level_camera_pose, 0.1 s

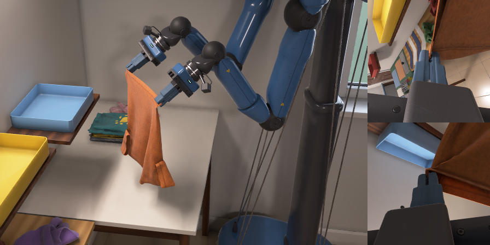R -182 766 1659, -78 59 -21, 51 39 -77, 2. L -70 766 1416, -75 58 -32, 53 81 25, 3. Base. Camera 1232, 0 51 86, 100 0 0
R455692665422559479551539423002 L482692604425558468553581525003 B500500500

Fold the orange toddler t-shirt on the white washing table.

R451693660422559478551541424001 L485693603428558461549582531001
